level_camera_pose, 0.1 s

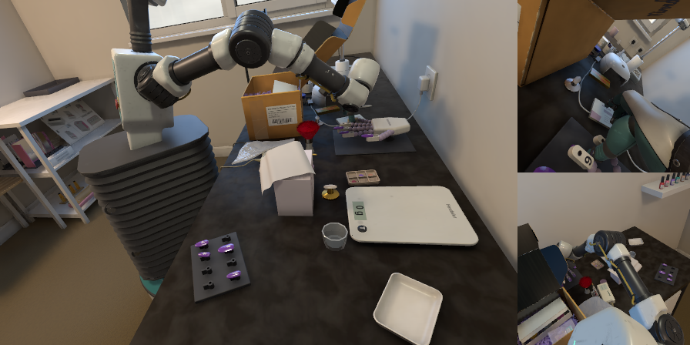R 246 409 882, 8 99 14, 0 -14 99, 62, tips 15 -5 124, 15 100 126, 6 44 74, -10 40 66, -21 39 60. Base. Camera 1195, -9 55 83, 99 16 0
R562602471508599514500486599062t500500500i500500500m500500500r500500500l500500500 B500500500

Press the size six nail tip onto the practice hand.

R563602470509599513510486599062t499500500r500500501
